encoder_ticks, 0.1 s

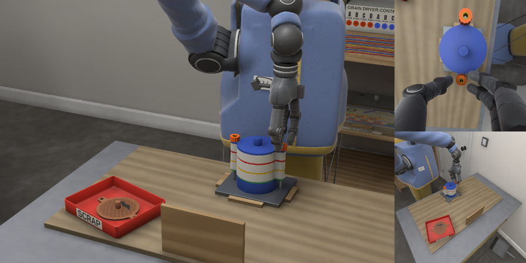R joints 141 17 -116 119 -57 38 28, 575 34 174, 1 0 -100, -97 26 -1, 31, tips 0 -27 177, 15 27 178, -15 26 178. Torso joints 448. Base. Camera 2094 104 874, -90 -17 -41, -18 98 -1
3658,2237,733,3408,1396,2478,2366,31,0,-27,177,15,27,178,-15,26,178,448,0,0,2048

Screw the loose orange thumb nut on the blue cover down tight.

3678,2227,707,3408,1431,2484,2095,32,0,-27,177,15,27,178,-15,26,177,449,0,0,2048
